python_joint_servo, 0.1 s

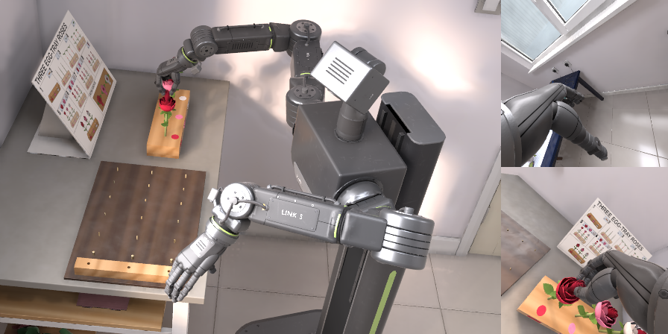R joints 81 115 -81 115 78 -56 27, 357 -554 213, 0 0 -100, 93 -38 0, 8, tips 13 29 104, 20 50 105, 6 49 105, -8 35 47, -18 35 43. L joints -18 131 32 118 93 -65 74, 483 272 353, 0 0 -100, -94 -34 0, 81, tips 13 10 103, 18 -89 104, 3 -90 105, -11 -90 102, -24 -88 86. Torso joints 688. Base. Camera 726 1116 1402, -28 -71 -65, -95 29 10
right.servo_j([1.421, 2.003, -1.406, 2.002, 1.361, -0.979, 0.478])
right.gripper.move(0.008)
right.move_thumb(0.013, 0.029, 0.104)
right.move_index(0.020, 0.050, 0.105)
right.move_middle(0.006, 0.049, 0.105)
right.move_ring(-0.008, 0.035, 0.047)
right.move_little(-0.018, 0.035, 0.043)
left.servo_j([-0.307, 2.289, 0.564, 2.061, 1.619, -1.137, 1.285])
left.gripper.move(0.081)
left.move_thumb(0.013, 0.010, 0.103)
left.move_index(0.018, -0.089, 0.104)
left.move_middle(0.003, -0.090, 0.105)
left.move_ring(-0.011, -0.090, 0.102)
left.move_little(-0.024, -0.088, 0.086)
torso.move(0.688)
base.move(0.000, 0.000, 0.000)

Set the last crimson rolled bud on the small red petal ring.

right.servo_j([1.409, 1.996, -1.437, 1.999, 1.337, -0.941, 0.494])
right.gripper.move(0.000)
right.move_thumb(0.015, 0.043, 0.099)
right.move_index(0.019, 0.043, 0.103)
right.move_middle(0.005, 0.042, 0.102)
right.move_ring(-0.009, 0.036, 0.047)
right.move_little(-0.018, 0.034, 0.043)
